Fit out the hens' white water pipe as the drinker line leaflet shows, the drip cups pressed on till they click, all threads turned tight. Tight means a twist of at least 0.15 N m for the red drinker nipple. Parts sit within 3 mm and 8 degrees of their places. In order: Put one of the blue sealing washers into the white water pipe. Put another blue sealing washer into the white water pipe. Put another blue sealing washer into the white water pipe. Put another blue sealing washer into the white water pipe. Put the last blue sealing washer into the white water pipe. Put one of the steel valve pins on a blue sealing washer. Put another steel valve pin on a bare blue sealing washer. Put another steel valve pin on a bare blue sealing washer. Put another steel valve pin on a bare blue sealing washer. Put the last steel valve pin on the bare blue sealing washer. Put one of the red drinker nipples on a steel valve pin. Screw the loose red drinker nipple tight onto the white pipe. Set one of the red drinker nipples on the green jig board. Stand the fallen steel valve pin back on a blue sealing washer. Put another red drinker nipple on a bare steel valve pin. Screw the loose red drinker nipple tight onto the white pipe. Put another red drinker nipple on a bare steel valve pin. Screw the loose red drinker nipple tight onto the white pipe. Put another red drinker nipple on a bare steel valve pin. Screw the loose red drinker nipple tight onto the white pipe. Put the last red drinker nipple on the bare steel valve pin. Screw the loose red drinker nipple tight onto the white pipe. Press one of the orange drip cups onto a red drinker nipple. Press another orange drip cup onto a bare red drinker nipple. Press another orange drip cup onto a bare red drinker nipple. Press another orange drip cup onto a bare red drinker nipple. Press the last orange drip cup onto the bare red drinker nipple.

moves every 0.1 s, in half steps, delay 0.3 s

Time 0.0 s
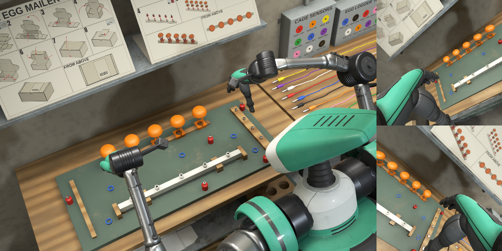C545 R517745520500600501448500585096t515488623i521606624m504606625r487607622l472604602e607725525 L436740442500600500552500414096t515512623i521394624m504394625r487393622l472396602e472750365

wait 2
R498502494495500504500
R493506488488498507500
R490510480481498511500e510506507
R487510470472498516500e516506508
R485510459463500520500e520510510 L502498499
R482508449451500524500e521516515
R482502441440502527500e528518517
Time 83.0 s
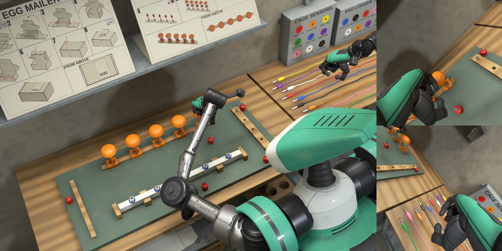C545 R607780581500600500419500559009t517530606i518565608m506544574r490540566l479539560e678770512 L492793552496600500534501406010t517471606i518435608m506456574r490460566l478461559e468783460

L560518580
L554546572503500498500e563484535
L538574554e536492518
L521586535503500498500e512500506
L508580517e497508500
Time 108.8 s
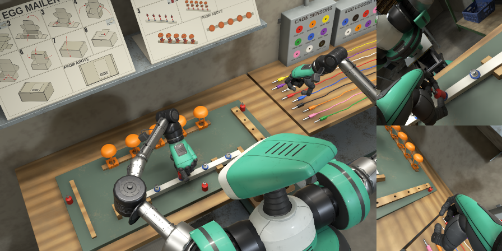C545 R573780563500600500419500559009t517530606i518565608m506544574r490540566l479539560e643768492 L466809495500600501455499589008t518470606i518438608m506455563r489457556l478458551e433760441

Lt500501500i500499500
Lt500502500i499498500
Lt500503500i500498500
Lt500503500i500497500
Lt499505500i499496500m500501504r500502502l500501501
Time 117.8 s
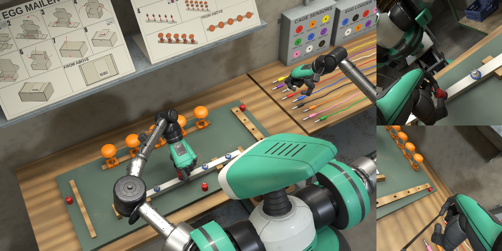C545 R573780562500600500419500559009t517530606i518565608m506544574r490540566l479539560e643768492 L466809495501600501452500588010t518471606i518436608m507455562r489457556l478458551e433760441

Li500499500m500502507r500501504l500501503
Lt500499500m500501508r500502507l501502506
L500496500500480500500m500500506
L500490503501452502500m500500505r500500504l500500503e482494476
L498490501501420502500r500500502l500500502e468492457
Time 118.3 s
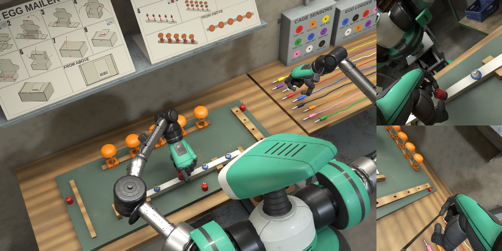C545 R573780562500600500419500559009t517530606i518565608m506544574r490540566l479539560e643768492 L466809495501600500452500588016t517475607i517432608m507456566r490458558l478460553e433760441

L496494501500398500500r500500502l500500502e456494433
L496500501502384499500
L496500501502380499500e450498403
L497498500502380499500r500501501
L497498500502382499500e467488395
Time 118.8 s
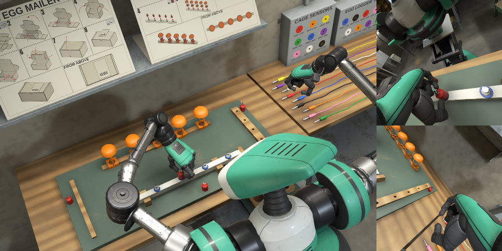C545 R573780563500600500419500559009t517530606i518565608m506544574r490540566l479539560e643768492 L466808496499600500416499554015t517475607i517432608m507457574r490459564l478460558e427759433

L496500498504384499500r500500501
L498498497504388499500e490478416
L498500497503394500500
L499498498503400500500
L500500500502406499500e508466474
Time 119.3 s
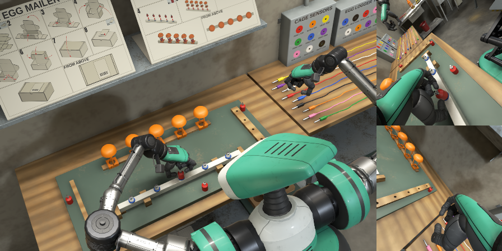C545 R573780562500600500419500559009t517530606i518565608m506544574r490540566l479539560e643768492 L465808496499600499411499454015t517474607i517432608m507457574r490460566l478461559e418757408

L502498499502408499500e507472490
L500498497503408500500e502500513
L499496498503402500500e499508533
L499498498502392499500
L502498499502384499500
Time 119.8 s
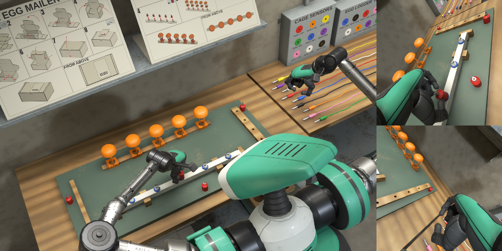C545 R573780562500600499419500559009t517530606i518565608m506544574r490540566l479539560e643768492 L464808495500600499479499402015t517474607i517432608m507457574r490460566l478460559e419750398

L504498499501382502500e545454604
L506500498500380500500e559446606
L505500496500380500500
L504498495498380501500e565472594
L506500495497380500500e574468582
